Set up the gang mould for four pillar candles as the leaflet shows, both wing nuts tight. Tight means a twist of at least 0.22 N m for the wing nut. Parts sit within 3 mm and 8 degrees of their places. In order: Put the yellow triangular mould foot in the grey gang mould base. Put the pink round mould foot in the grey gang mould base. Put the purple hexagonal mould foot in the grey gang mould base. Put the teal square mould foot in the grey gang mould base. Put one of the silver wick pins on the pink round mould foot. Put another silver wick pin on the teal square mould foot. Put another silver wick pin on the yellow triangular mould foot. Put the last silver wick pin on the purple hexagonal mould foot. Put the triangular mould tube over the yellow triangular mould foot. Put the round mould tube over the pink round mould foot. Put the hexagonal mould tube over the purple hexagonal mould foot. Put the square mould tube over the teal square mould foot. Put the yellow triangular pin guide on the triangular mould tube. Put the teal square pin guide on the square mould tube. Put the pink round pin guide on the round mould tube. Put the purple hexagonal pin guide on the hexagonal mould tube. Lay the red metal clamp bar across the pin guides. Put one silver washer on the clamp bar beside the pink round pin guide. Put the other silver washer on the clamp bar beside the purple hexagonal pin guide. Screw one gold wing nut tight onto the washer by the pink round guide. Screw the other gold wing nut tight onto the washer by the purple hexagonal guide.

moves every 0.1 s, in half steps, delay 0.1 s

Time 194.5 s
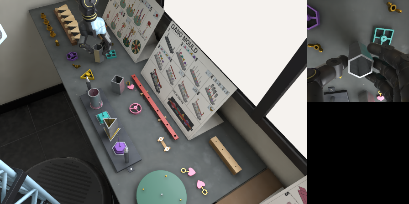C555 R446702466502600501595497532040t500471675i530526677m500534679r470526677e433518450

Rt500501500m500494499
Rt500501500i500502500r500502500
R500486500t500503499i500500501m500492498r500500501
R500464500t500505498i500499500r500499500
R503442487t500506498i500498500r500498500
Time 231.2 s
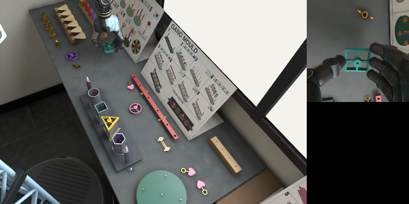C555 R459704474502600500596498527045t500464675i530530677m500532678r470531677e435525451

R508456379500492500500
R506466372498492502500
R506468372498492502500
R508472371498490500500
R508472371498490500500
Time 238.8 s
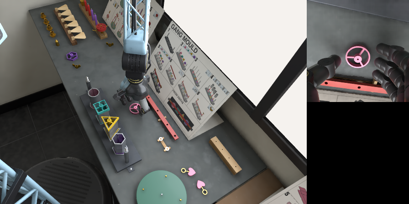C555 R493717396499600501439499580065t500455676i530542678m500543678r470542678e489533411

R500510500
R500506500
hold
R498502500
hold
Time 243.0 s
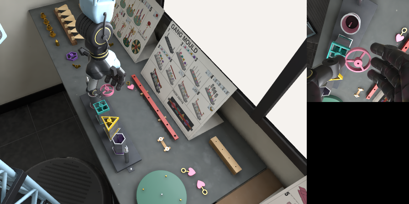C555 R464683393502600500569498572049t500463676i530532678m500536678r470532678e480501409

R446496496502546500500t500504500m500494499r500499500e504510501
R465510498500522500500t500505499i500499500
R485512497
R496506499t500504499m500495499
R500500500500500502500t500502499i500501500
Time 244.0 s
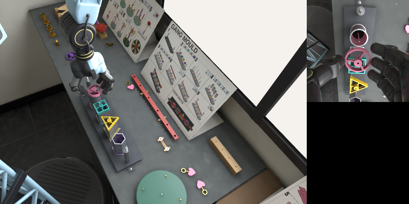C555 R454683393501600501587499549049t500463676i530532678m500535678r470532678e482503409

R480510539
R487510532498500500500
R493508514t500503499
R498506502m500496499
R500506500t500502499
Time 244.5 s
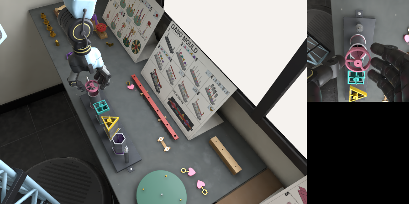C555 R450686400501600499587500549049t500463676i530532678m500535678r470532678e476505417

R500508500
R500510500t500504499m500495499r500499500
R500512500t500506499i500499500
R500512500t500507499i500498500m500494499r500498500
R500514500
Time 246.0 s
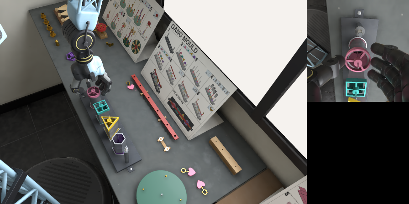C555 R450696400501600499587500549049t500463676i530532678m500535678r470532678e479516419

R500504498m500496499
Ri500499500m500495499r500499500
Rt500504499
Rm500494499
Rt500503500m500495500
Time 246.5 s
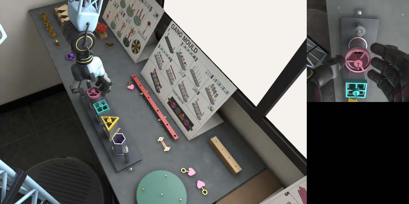C555 R450696400501600499587500549049t500464676i530531678m500536678r470532678e479517419

R500502500t500501500m500498500
Rt500499500i500501500m500501500r500501500
hold
Rt500499500i500502500m500501500r500502500
Rt500498500i500502500m500501500r500502500
Rt500496500i500504500m500503500r500504500
Rt500492500i500509500m500506500r500508500
Rt500494500m500505500r500508500
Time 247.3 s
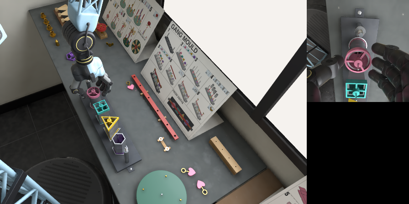C555 R450697400501600499587500549055t500460676i530535678m500539678r470535678e479517419

Rm500503499
Rt500499500
hold
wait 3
R498496500
R498492500
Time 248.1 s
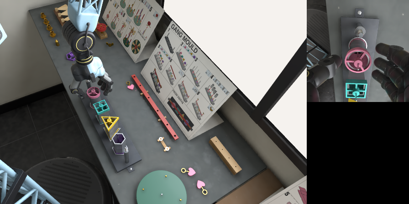C555 R450697400501600499587500549064t500456676i530542678m500543678r470542678e479517419

R500476500
R499462504
R487454523
R470458550500502500500
R453480582498504500500
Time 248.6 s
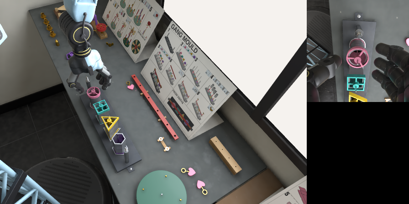C555 R448688403501600500587499549064t500456676i530542678m500543678r470542678e476509419

R444504605500508500500
R438518614500510500500
R438520614500510500500
R438522614502510500500
R436522615502510500500
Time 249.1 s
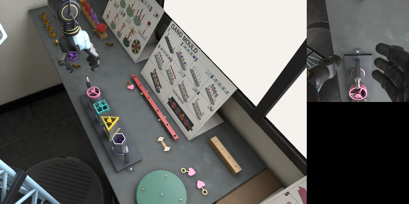C555 R432691433501600499591499540064t500456676i530542678m500543677r470542678e447507441

R437522613502510500500
R439522612502510500500
R441524610502510500500
R442526605502508500500
R447532594502506500500
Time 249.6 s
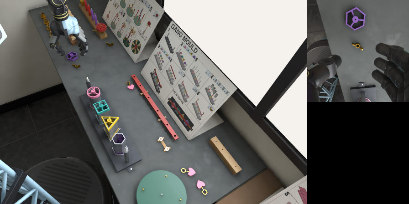C555 R417697460501600500595499532064t500456676i530542678m500543677r470542678e422511452

R456538578502504498500
R474544549
R490544521
R501530504
hold
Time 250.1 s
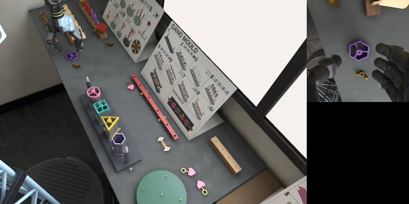C555 R409707474502600500595498530064t500456676i530542678m500543677r470542678e400523459

R500500498
R498500498
R500504498
R503522497500502502500
R503542497
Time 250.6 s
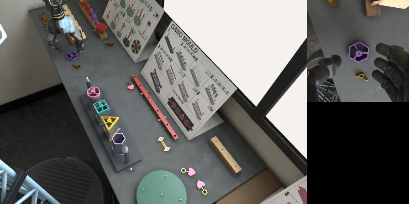C555 R409709474502600500595498530064t500456676i530542678m500543677r470542678e401524459

R504546499
R502536502
R500524500
R500518498
R502512500
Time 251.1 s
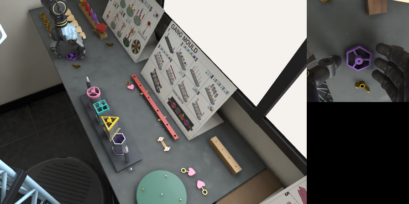C555 R410718474501600500596499529064t500456676i530542678m500543677r470542678e404534460

R500508500
R500504500
hold
hold
Rt500501500i500499500m500499500r500499500
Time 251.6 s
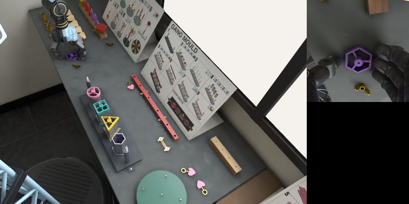C555 R410720474501600500596499529064t500456676i530542678m500543677r470542678e405535460

Rt500505500i500496500m500496500r500496500
Rm500492500
R500502502i500495500m500496500r500496500
Rt500505500i500495500m500496500r500496500
Rm500496500r500496500
Rt500505500i500496500r500496500
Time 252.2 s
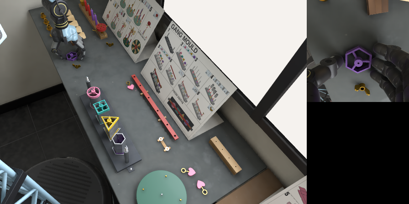C555 R410720474501600500596499529054t500460676i530536678m500537678r470537678e405535460

R502502500t500501500i500500501m500501500r500501500
Rt500504499i500499500m500499500r500499500
Rt500507499i500497500m500497500r500498500
Rt500510498i500495499m500495500r500495500
R500498500m500495499
R500494500t500509498i500496499m500493499r500496499
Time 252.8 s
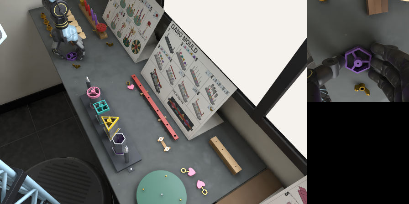C555 R410720474501600500596499529047t500465675i530531678m500535678r470532678e405535460

R500486500t500507499m500491499
R500478500t500506499m500492499r500498500
R500474500t500504500m500492499
R500476500t500502500i500501501m500493499r500501501
R500486500t500501500m500494499
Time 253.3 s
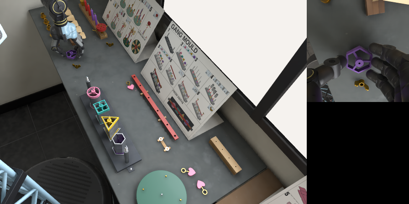C555 R410716474501600501596499529047t500467675i530528677m500537679r470529677e405531460

Rt500501500i500502501r500502501
Rm500495499r500502500
Rt500501500
R502496498t500501500i500501500m500496499
R501480494500502500500r500501500
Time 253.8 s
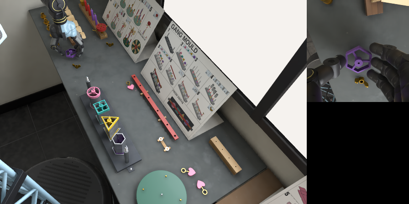C555 R410714474501600501596499529048t500465676i530530678m500536679r470531678e404530460

R500460484500506500500t500501500i500501500
R501452449500518500500
R503456411500534500500t500501500
R507464384500548500500e608464470
R507468375500558500500e606476468
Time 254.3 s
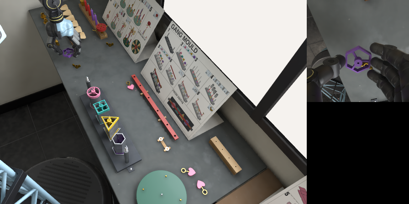C555 R410704461502600501599498512048t500464676i530531678m500535678r470532678e419518455

R504474380500562500500e591488469
R502480389500564500500e595500466
R505484394498564500500m500497500e609512457
R511484401498562500500
R513484405498562500500
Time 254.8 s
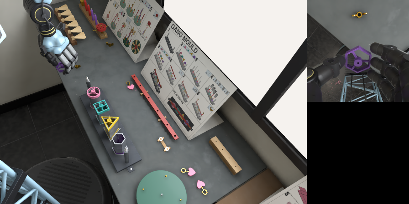C555 R411698433503600500592497461048t500464676i530531678m500535678r470532678e441518447

R517484410500562500500
R521484413500560500500
R526484416498560500500
R534484412498566500500e593512420
R545482408500574500500e573500424
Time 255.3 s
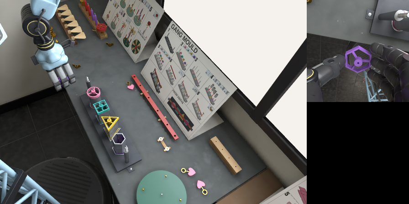C555 R417693408502600497551496414048t500464676i530531678m500535679r470532678e477525423

R561478404500580498500e566480422
R572476402498584500500e562466412
R578478411498580500500e554458412
R574480428498570500500e540456421
R570482439498562500500e532456425
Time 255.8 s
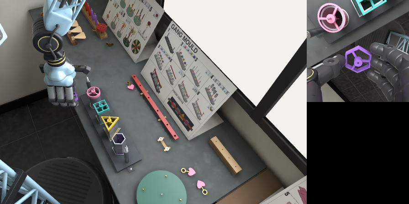C555 R433688385500600496488496401048t500464676i530531678m500535679r470532678e491520404

R572482445498558500500
R578484444498556500500
R585484440498556500500
R593482438498556500500
R596482435498556500500
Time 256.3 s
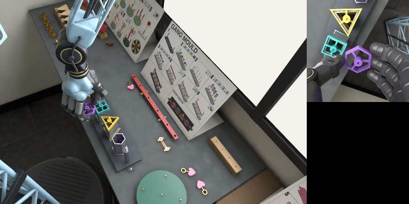C555 R455683368497600495434494425048t500464676i530531678m500535679r470532678e503505369

R593486438500546500500e506460400
R578494446500534500500
R553508463500522500500
R531518481
R513514493
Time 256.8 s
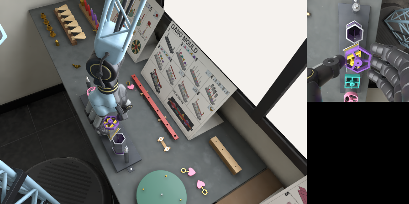C555 R474681356495600496413494451048t500464676i530531678m500535679r470532678e504500352

R504506499500502498500
R498500500
hold
hold
hold
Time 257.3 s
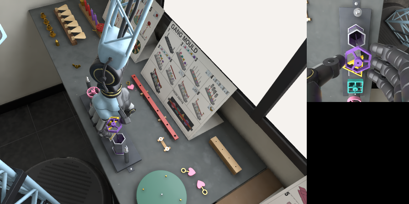C555 R475683355495600496412494452048t500464676i530531678m500535679r470532678e505501350

R507504486502498500500
R514508472502498498500
R518508469503498495500
R514508478503498495500
R506506490
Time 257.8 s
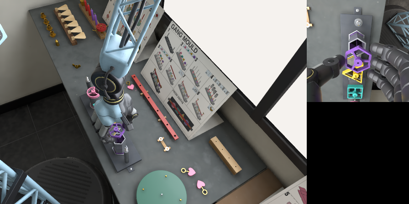C555 R478685350497600498413497451048t500464676i530531678m500535679r470532678e506503344

R502506498
R500506500
R500508500
R500510500
R500512500
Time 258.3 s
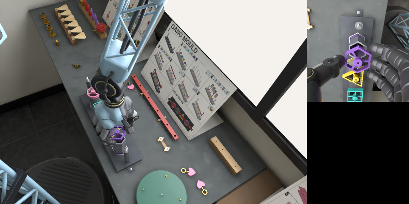C555 R479687349498600498413498451048t500464676i530531678m500535679r470532678e507505340

R500512500
R500514500
R500518498
R502520498
R501520496
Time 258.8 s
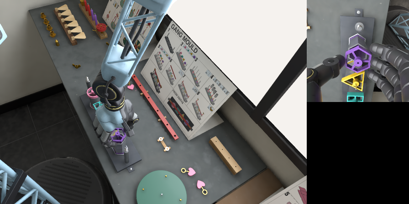C555 R479691349498600498413497451048t500464676i530531678m500535679r470532678e508509340

R503516495
R502514498
R500510500
R498508500
R500508500
